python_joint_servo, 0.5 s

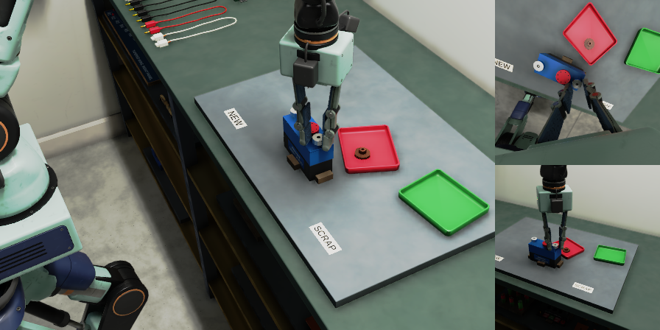R joints 2 27 -20 99 11 56 118, 505 -147 114, 1 0 -100, 58 -82 0, 26. Torso joints 282. Base. Camera 78 -808 761, 31 68 -67, 88 -47 -7
arm.servo_j([0.026, 0.478, -0.358, 1.721, 0.200, 0.973, 2.067])
arm.gripper.move(0.026)
torso.move(0.282)
base.move(0.000, 0.000, 0.000)

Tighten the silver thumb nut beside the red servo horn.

arm.servo_j([0.151, 0.476, -0.203, 1.697, 0.117, 0.979, 1.393])
